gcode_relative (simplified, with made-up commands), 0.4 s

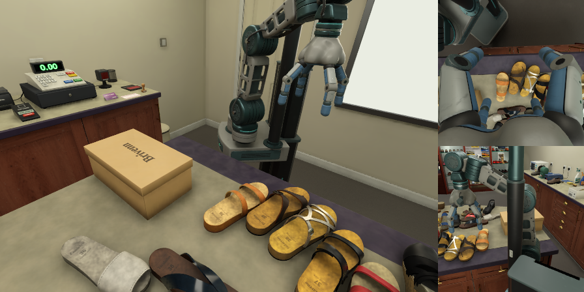R -28 436 291, 0 1 -100, 3 100 1, 145, tips 0 -82 158, 82 0 158, 0 82 158, -82 0 158. Camera 304 998 473, -12 -86 -50, -99 11 4

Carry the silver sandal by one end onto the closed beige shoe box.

G91 G1 X36.8 Y71.5 Z-46.2 A1.6 B0.0 C-4.3 S110.0
M100 (thumb) 0.0 17.4 -0.1
M100 (index) -15.1 0.0 0.1
M100 (middle) 0.0 -15.1 0.1
M100 (ring) 15.1 0.0 0.1
